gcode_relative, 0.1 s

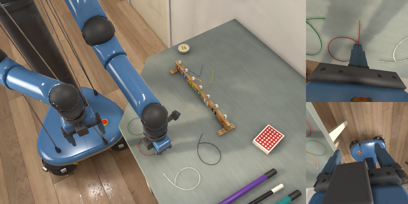R 514 99 887, 0 0 -100, 0 -100 0, 94. L 636 304 812, 0 -1 -100, 99 17 0, 0. Camera 1013 194 1676, -55 17 -82, 40 91 -8

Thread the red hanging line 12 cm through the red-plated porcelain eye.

T2 G91 G1 X-0.2 Y0.9 Z5.0 A0.8 B-0.1 C-0.7 S0.1
